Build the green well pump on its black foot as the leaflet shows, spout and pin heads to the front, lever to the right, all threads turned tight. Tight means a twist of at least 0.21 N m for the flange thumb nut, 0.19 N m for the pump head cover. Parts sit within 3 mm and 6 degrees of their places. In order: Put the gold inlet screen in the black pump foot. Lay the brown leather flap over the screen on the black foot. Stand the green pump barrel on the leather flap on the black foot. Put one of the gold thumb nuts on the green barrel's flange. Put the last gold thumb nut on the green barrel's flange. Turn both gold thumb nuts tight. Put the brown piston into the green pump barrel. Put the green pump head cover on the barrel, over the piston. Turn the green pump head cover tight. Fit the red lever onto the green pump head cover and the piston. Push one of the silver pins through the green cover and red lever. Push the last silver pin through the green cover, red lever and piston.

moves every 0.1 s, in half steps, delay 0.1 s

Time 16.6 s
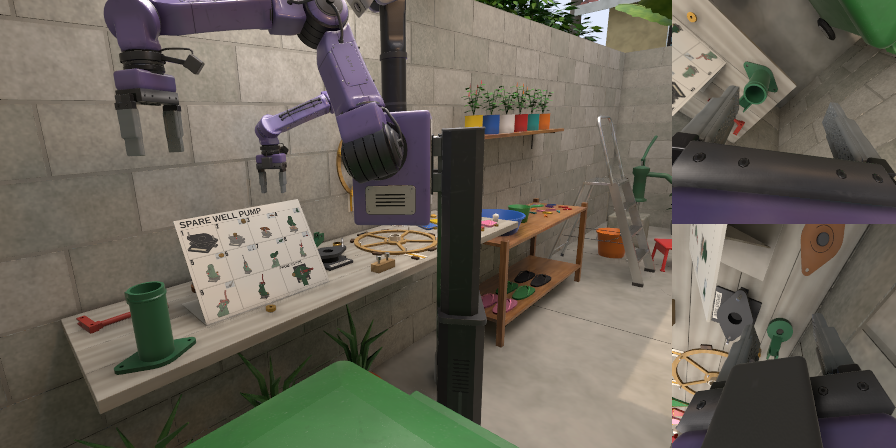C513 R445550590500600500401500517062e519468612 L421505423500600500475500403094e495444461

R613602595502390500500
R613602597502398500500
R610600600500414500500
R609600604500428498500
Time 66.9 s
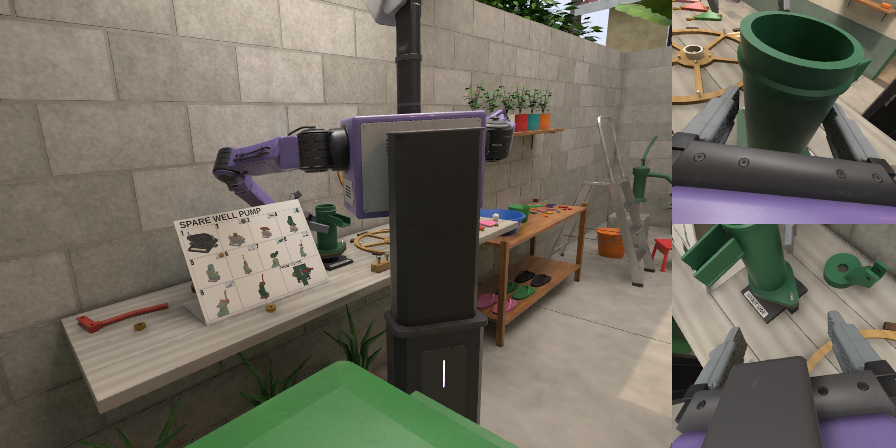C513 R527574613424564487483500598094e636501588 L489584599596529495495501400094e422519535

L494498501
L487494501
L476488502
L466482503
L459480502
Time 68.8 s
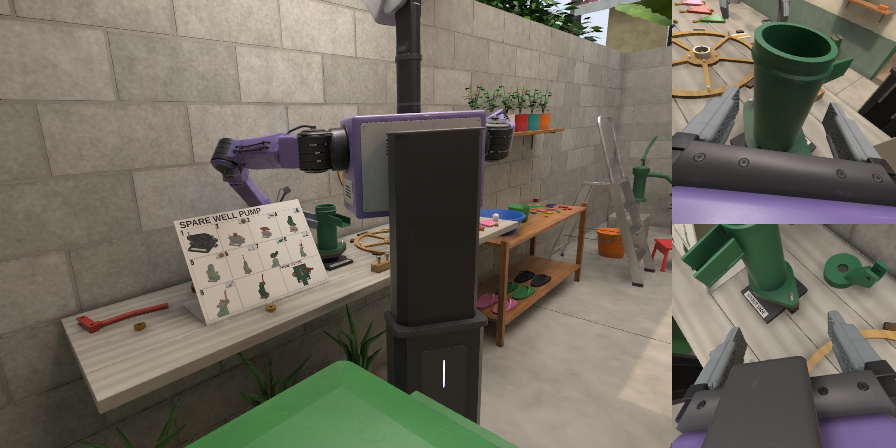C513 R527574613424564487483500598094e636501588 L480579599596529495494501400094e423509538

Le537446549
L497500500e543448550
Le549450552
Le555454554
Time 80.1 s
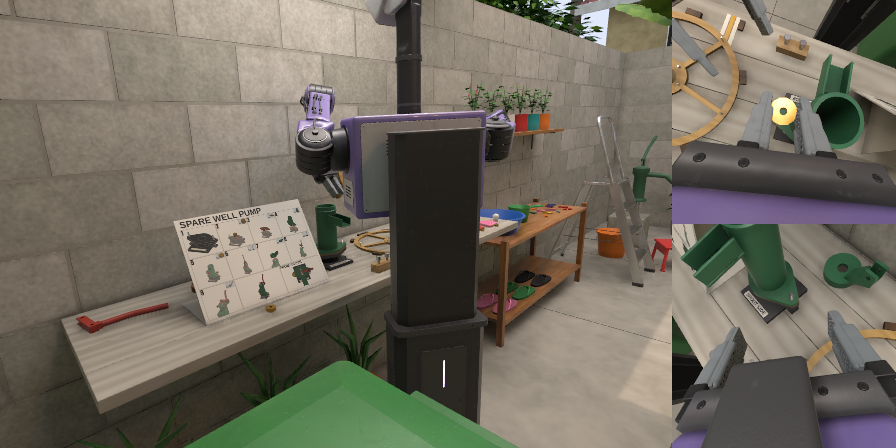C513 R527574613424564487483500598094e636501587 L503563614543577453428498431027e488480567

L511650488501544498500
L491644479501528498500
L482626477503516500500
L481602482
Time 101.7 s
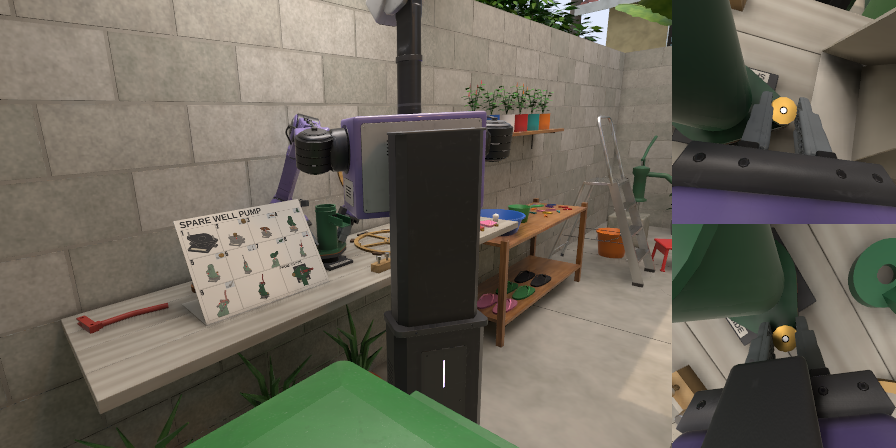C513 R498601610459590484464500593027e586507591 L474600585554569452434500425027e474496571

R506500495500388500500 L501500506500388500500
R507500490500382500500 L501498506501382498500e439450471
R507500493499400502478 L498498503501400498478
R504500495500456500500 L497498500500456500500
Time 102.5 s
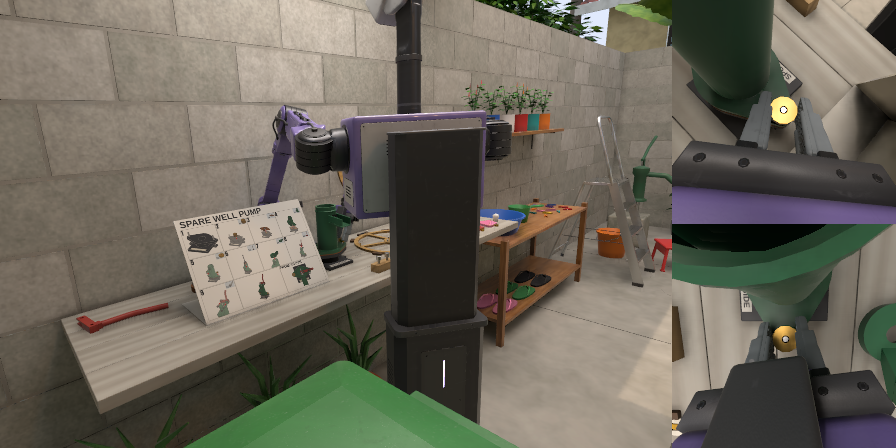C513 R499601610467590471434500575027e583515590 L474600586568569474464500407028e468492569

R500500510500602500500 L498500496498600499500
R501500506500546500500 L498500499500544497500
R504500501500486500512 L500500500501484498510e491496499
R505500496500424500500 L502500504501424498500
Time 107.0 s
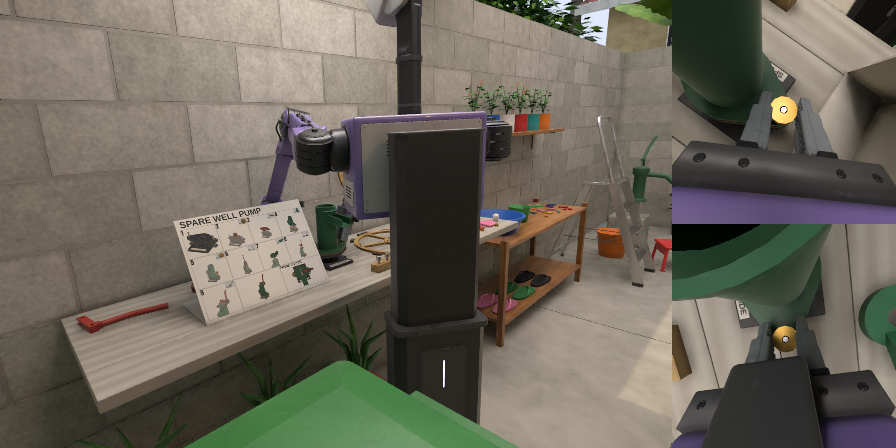C513 R498601610463590477448500585027e586512591 L474601586562569463449499414028e470494570

R503500507499546502500 L498500499501544498500
R504500501500486500512 L502500501501486498511
R505500496500426500500 L502500504501424498500e453468483
R506500495500388500500 L501498506501388498500
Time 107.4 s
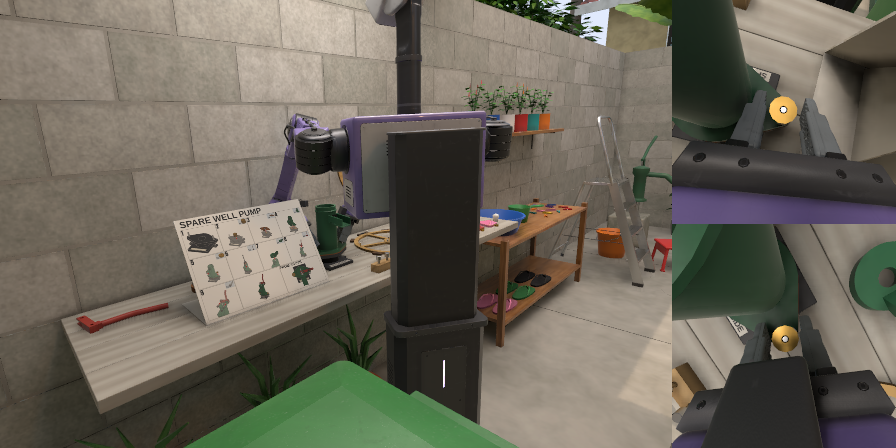C513 R498601610460590483460500592039e587508591 L474601585557569455438500422039e474496571

R507500493500382500500 L499498504500382500500e436446469
R507500493500400500478 L498498503500402500478
R505500494500456500500 L499500502500456500500
R500500503502518501500 L500500500500516500500
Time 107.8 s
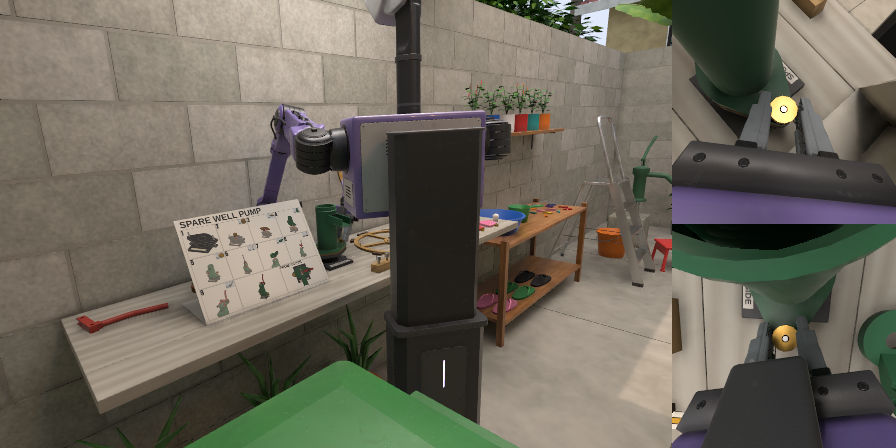C513 R499601609477590462415500552028e577521587 L474601586573569496494500400029e463487566

R497500508502578501500 L501500496500578500500e542536523
R496500509500614500500 L501500496500616500500
R497500510500620500500 L499500494500620500500
R499500509499600502500 L500500497498602499500
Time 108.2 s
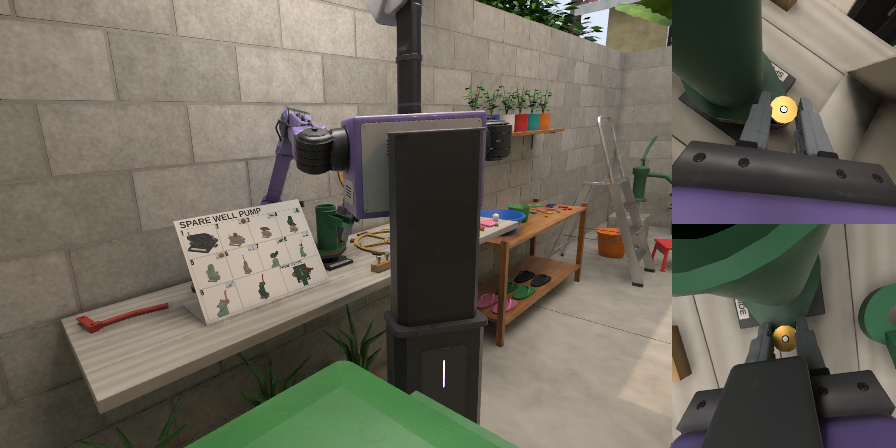C513 R499601610462590478448500585027e586512591 L474601586562569463449500414029e470494570

R501500506499544502500e519470504 L501500498498544499500
R503500500500484500512 L502500501500486500510e494496498
R505500496500424500500 L503500502501424498500
R506500495500388500500 L502500504501388498500e438452473
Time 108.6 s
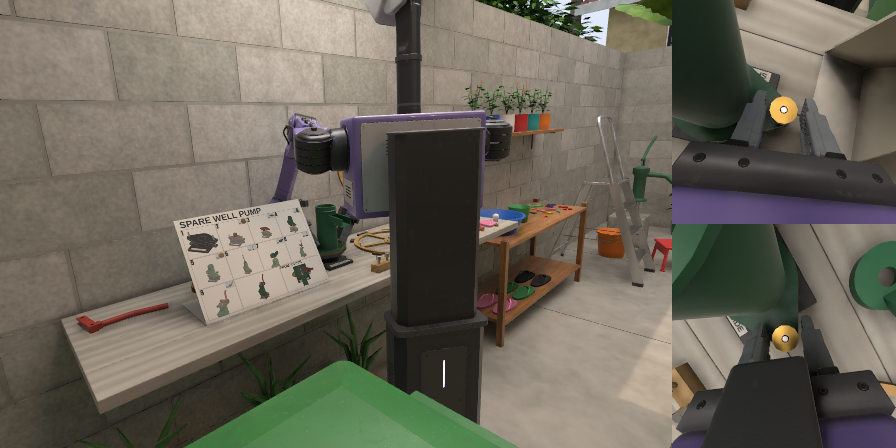C513 R498601610460590483460500592039e587508591 L474601585557569454437500422039e473496571

R507500493500382500500 L499498504501382498500
R504500491500400500478 L498498503500400500478
R502500494500456500500 L497498500500456500500
R499498502499518502500 L500500500500516500500e511508505
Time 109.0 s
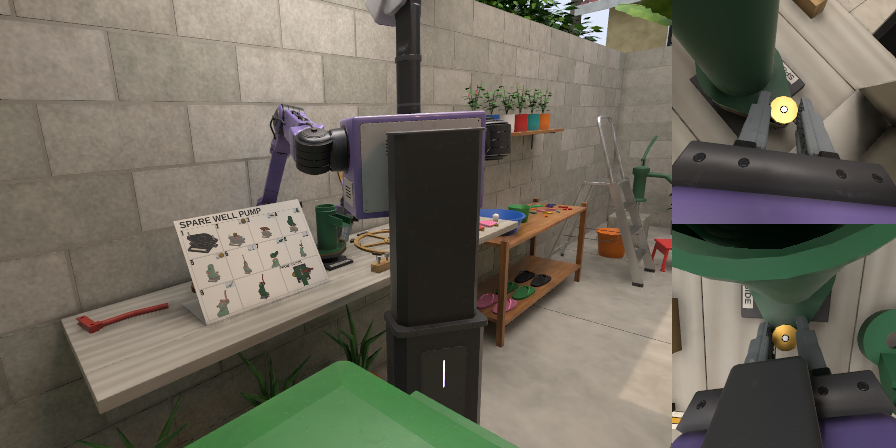C513 R499601609477590463415500552027e578521587 L474601586573568496495501400028e462487566

R495500506499578502500 L500500497500578500500
R494500508500614500500 L499500494499616502500
R496500509500620500500 L499500494500622500500e571554531
R499500509499600502500 L498500496498602499500
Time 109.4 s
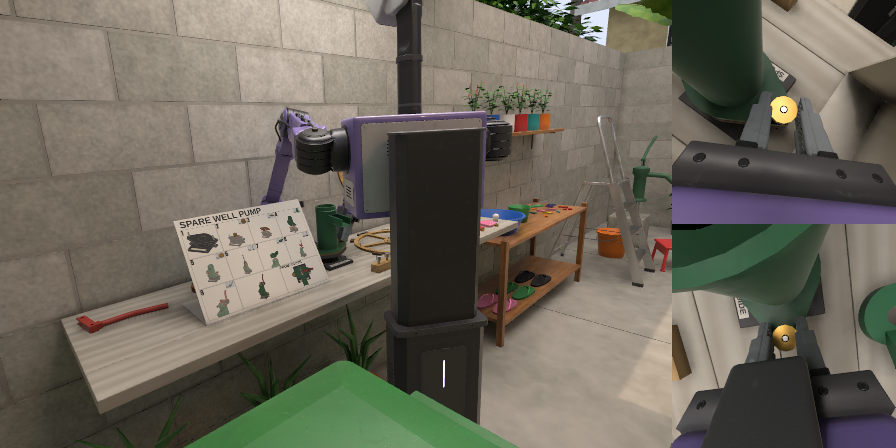C513 R499601610463590477448500585027e586512591 L474601586562569463449500414028e470494570

R499500504499546502500 L501500498498546499500
R502500501500486500512 L502500501498484499510
R502500497500426500500 L503500502500424500500e456466483
R505500494500388500500 L502498504501388498500
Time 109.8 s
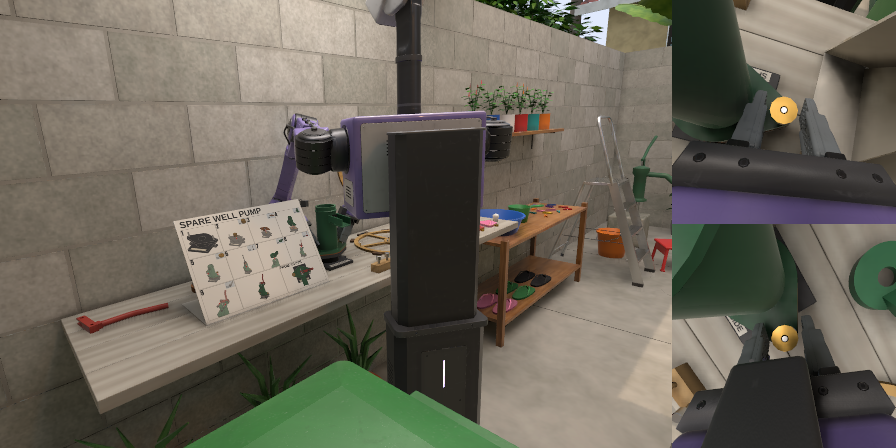C513 R499601611461590481455500589039e587510591 L474601586559569458443500418038e471495570

R507500490500382500500 L499498504501382498500e436448469
R507500490499400502478 L496498505500402500478
R505500494500456500500 L497500500500456500500
R502500501500516500500 L500500500500516500500
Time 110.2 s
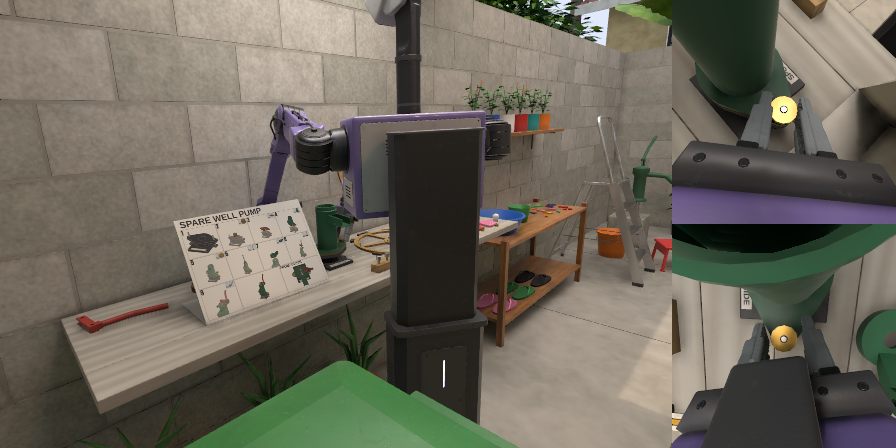C513 R499601609477590463415500552027e578521587 L474601586573569496494500400027e463487566

R497500508500576500500e559458528 L501500496500578500500
R497500510500614500500e575432532 L501500496500616500500
R497500510500620500500 L499500494500622500500
R500500510499602502500 L501500496500602500500
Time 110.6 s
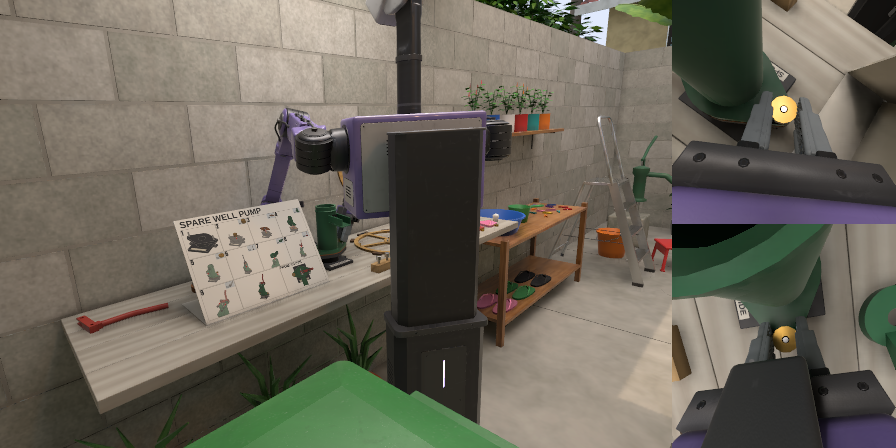C513 R498602610462590477448500585027e586513591 L474601586562569463449500414027e470494570

R503500507500546500500 L501500498500546500500e532518511
R504500501500486500512 L503500500500484500512
R505500496500426500500 L503500502500424500500e459470485
R506500495500388500500 L501498506500388500500
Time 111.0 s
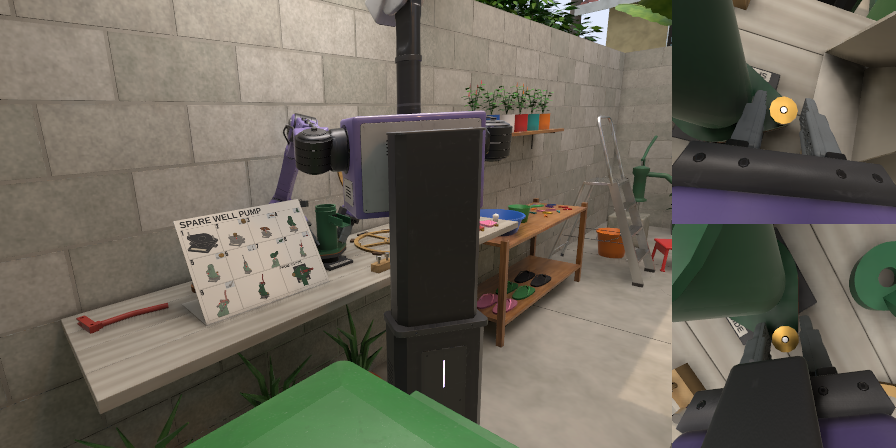C513 R499601610461590480455500589039e587511592 L474601585559569458443500418039e471494570

R507500493500382500500 L498498506501382498500e435448468
R506500492500396500500 L496498505501398498500
R506498492500430500500 L496500502500432500500
R505498496 L500500500500464500500
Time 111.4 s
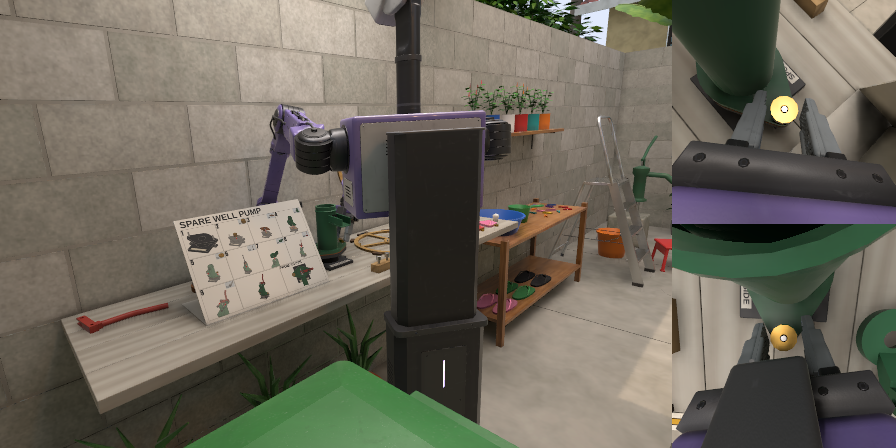C513 R499601609478590462413500550039e577522587 L474601586573568498497500400039e462487565

hold
hold
hold
hold
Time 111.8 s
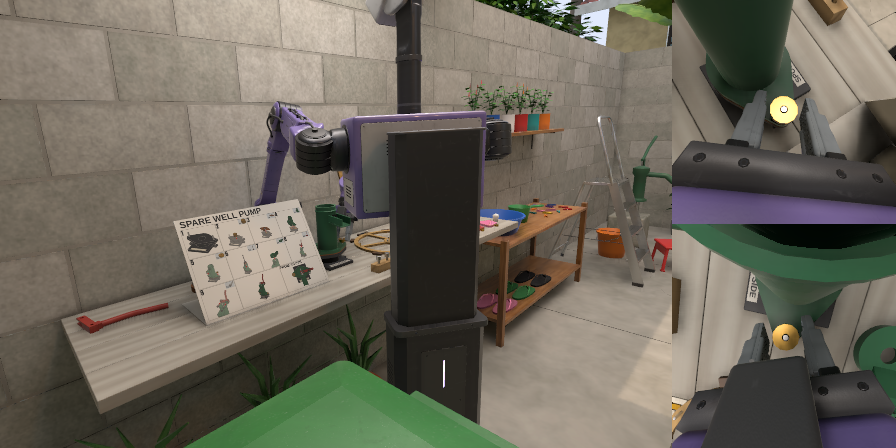C513 R500601609480590461410500544039e575523586 L474601586573569502503500400039e461486565

hold
R499500502500526500478 L501498498500526500478
R498500503500554500500 L501498498500554500500
R495500506500594500500 L502500497500594500500e551542529
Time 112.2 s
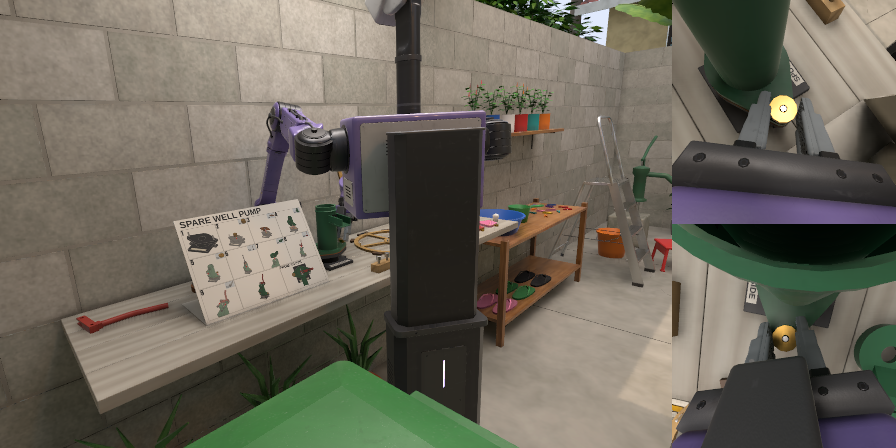C513 R499601609478590462413500549027e576522586 L474601586573569499498501400027e461486565

R496500509500618500500 L501500496500620500500
R496500509499620502500e560422523 L501500496498620499500
R499500509499600502500 L501500496498600499500
R501500506499544502500 L501500498500544500500
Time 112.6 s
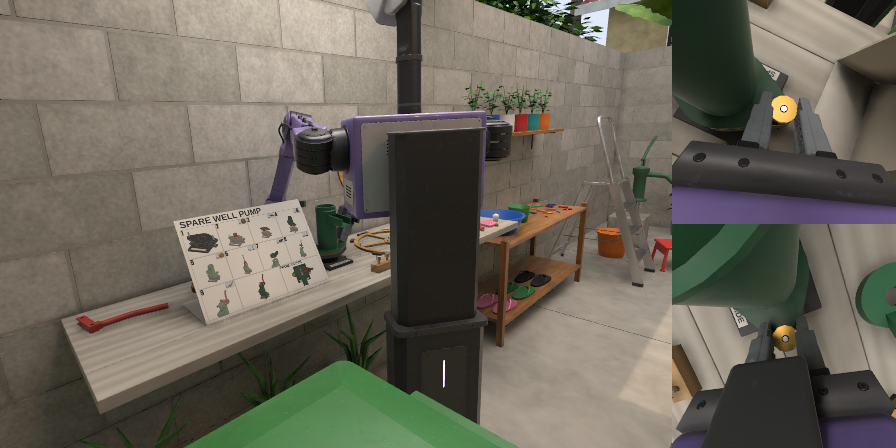C513 R499601610461590481455500589027e586513591 L474601586559569458442500418027e469494570

R503500500500484500512 L503500500500484500512e497492498
R504500495500424500500 L504500501500424500500
R505500494500386500500 L502500504500386500500e438452473
R506500492500382500500 L498498506500380500500
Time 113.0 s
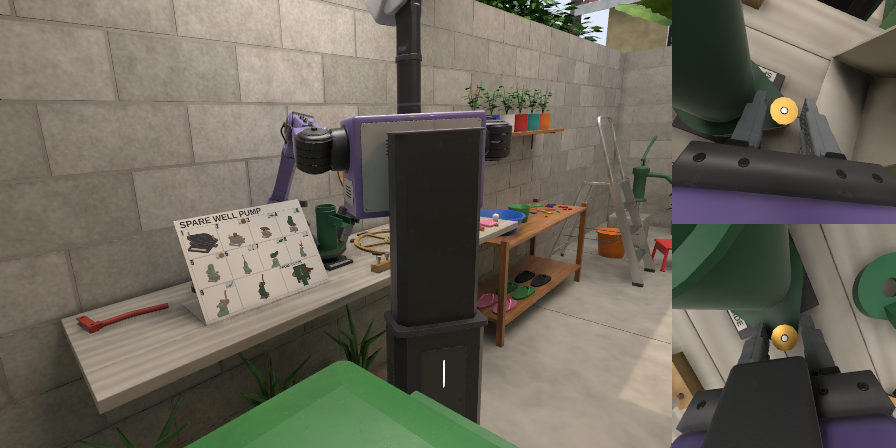C513 R499601610465590475441499580039e586515591 L474601586565569468456500410039e468492569

R506500492500400500478 L495498504500400500478
R504500495500456500500 L497498500500458500500
R500500500500516500500 L501498498500518500500e510510507
R495500506500578500500 L502500497500578500500
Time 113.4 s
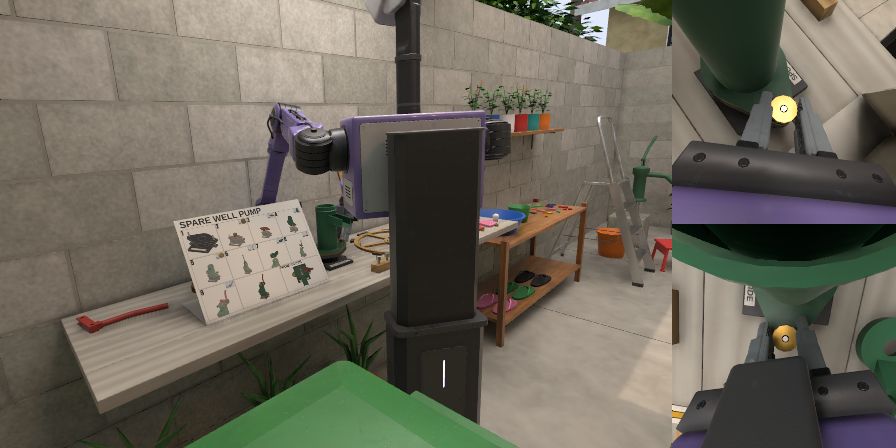C513 R499601609477590463415500552028e578522587 L474601586573569496494500400027e462487565

R496500509500616500500 L501500496500614500500e566556535
R497500510499622502500 L501500496498620499500
R500500510499602502500 L501500496498602499500
R503500507499544502500e518472506 L501500498498546499500
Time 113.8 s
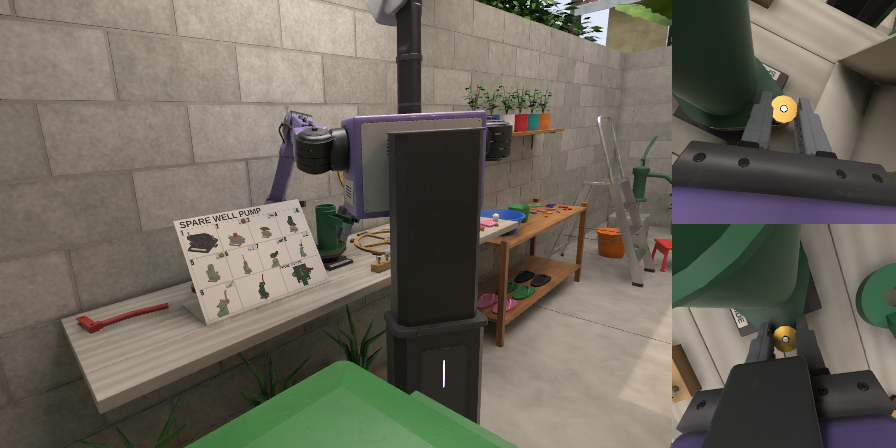C513 R498601610460590483460500592027e587510592 L474601586557569455438500422027e472495570

R504500501500486500512 L503500500500486500512
R505500496500426500500 L504500501500426500500
R505500494500388500500 L502500504500388500500e437450472
R506500492500382500500 L499498504501382498500
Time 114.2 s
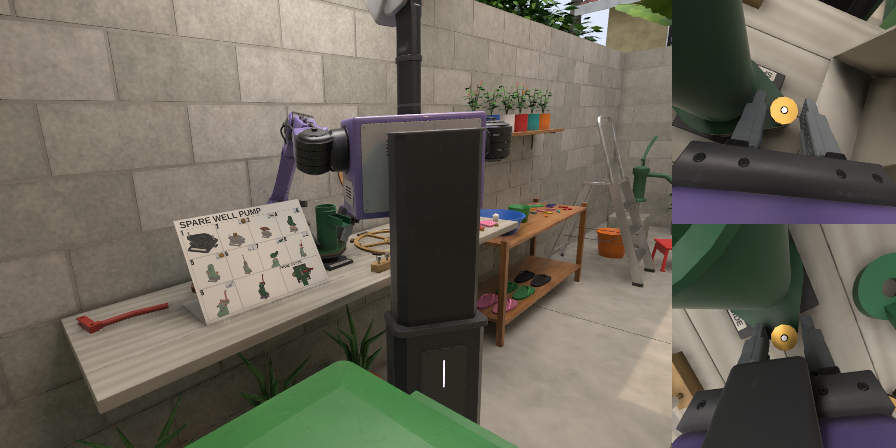C513 R499601610465590475441499580039e586515591 L474601586565569468457500410039e468492569

R506500492500400500478 L496498505501400498478
R506500495500456500500 L497498500500456500500
R500500503500518500500 L500500500500516500500e510510507
R497500508500578500500 L500500497500578500500
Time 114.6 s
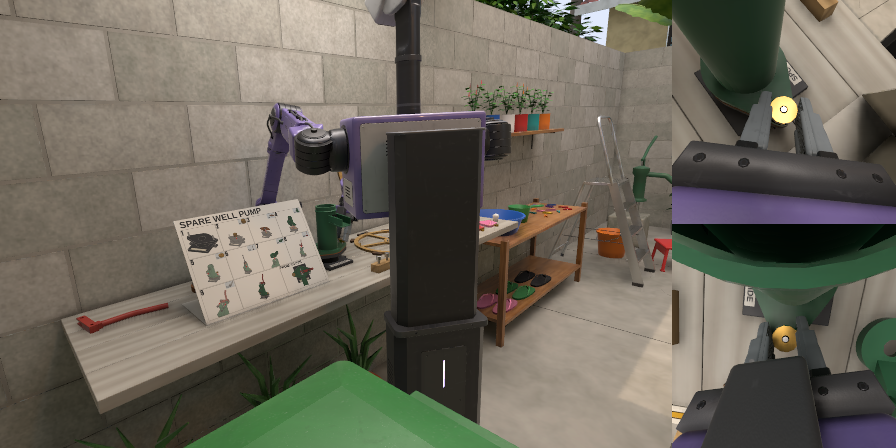C513 R499602609476590463416500554027e579521588 L474601586573569494492500400028e462488566

R496500509500614500500e574430531 L499500494500616500500
R497500510500620500500e561424524 L499500494498622499500
R500500510499600502500e533426512 L498500496498602499500
R503500507499544502500e515470506 L500500497500544500500
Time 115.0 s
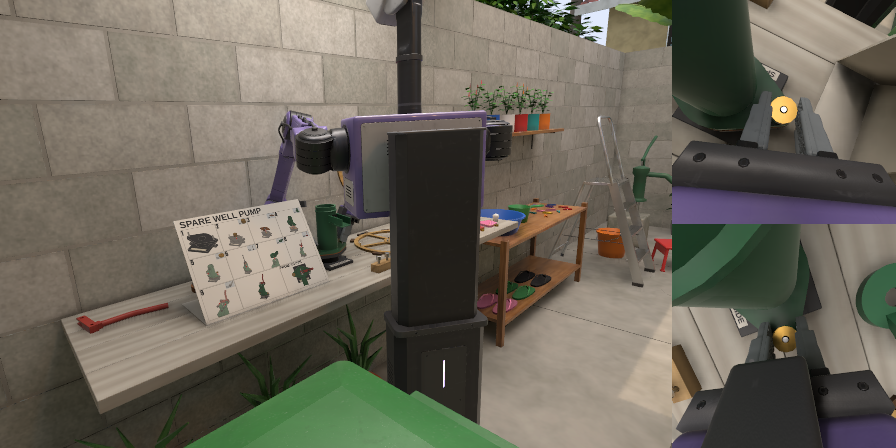C513 R498602610460590483460500592027e588511592 L474601585556569454437500422028e471495570

R504500501500486500512 L502500501501484498511
R505500496501426498500 L503500502501424498500e457470484
R506500495501388498500 L501500506501388498500
R506500492500382500500 L499498504500382500500
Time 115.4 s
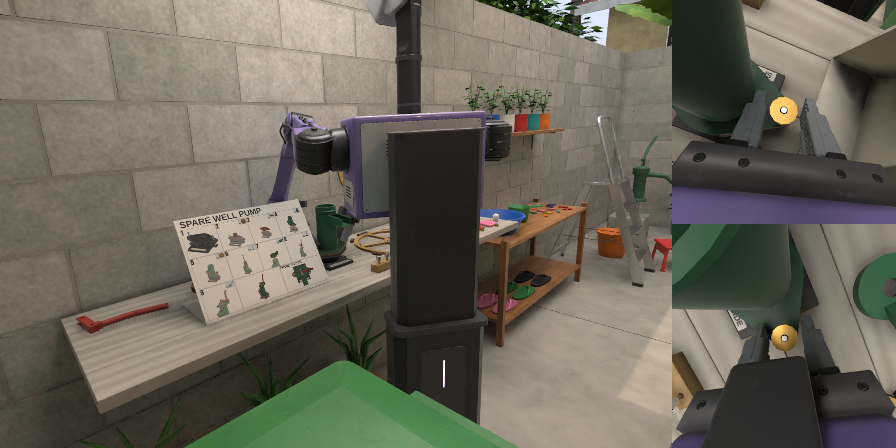C513 R499602610465590475441500580039e586515591 L474601586566569469457500410039e468493569

R507500493499400502478 L496498505500402500478
R505500494499456502500 L497498500500458500500
R500500503500518500500 L500500500500518500500e513508507
R497500508500578500500 L500500497500578500500
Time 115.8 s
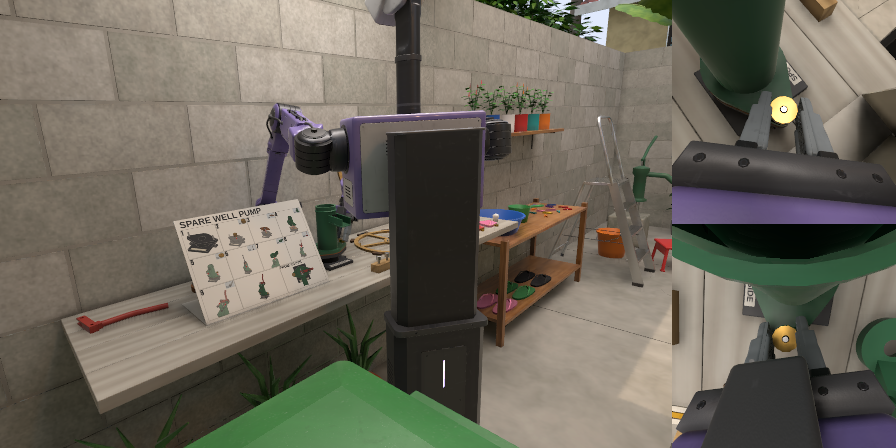C513 R499602609476590463416500555027e579521588 L474601586573568494491500400029e462488565

R496500509500614500500e575432532 L499500494499614502500
R497500510500620500500e561424524 L499500494500620500500
R500500510500600500500 L498498496500600500500
R501500506500544500500 L500498497498544499500
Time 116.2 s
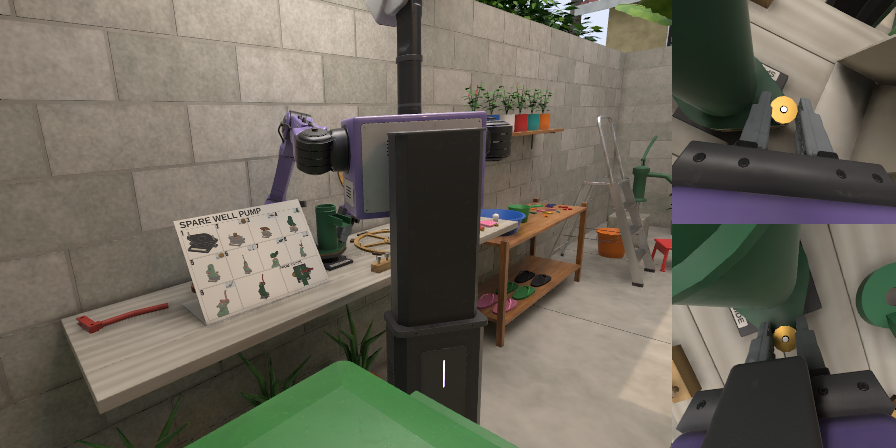C513 R498602610460590483460500592027e588511592 L474601585556569455438500422029e471495570

R504500501500486500512 L502500501498486499510e495494496
R505500496500426500500 L503500502501426498500
R506500492500388500500 L501500506501388498500e435452470
R506500492500382500500 L499498504500382500500
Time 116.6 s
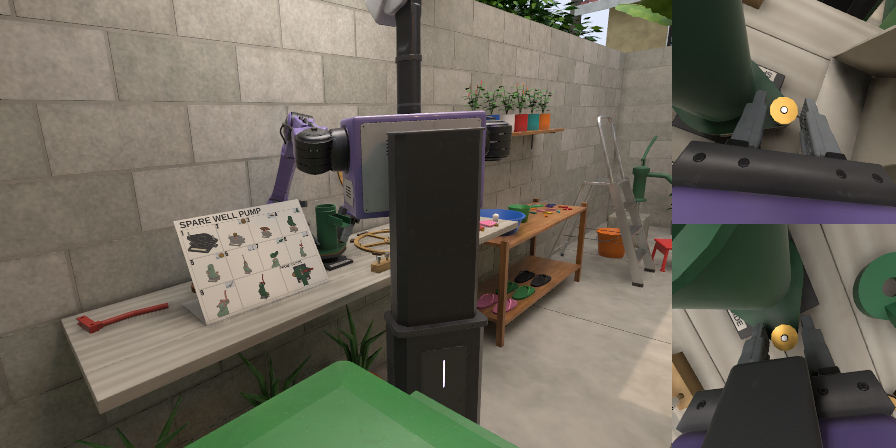C513 R499602610465590474441500581039e586516591 L474601586565569469456500410039e468492569

R506500492500400500478 L498498503500400500478
R504500495500456500500 L497498500500456500500
R500500503500516500500 L500500500500516500500e510510507
R497500508500578500500 L501500496500578500500
